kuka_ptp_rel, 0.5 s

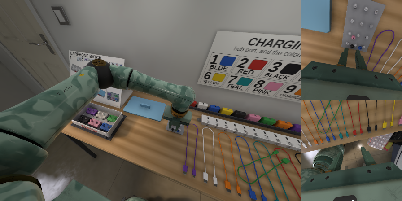R joints 121 108 -94 135 140 -128 74, 304 -439 931, 1 0 -100, 0 -100 0, 56. L joints 103 12 -104 93 115 -90 107, 488 9 803, 0 0 -100, -1 -100 0, 23. Torso joints 219. Base. Camera 196 27 1255, 67 24 -70, 34 -94 0

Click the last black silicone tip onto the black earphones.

L: PTP_REL {A1 -2.72, A2 -0.03, A3 -0.67, A4 -1.04, A5 -3.36, A6 2.01, A7 -1.07}
L: GRIP(17.8)
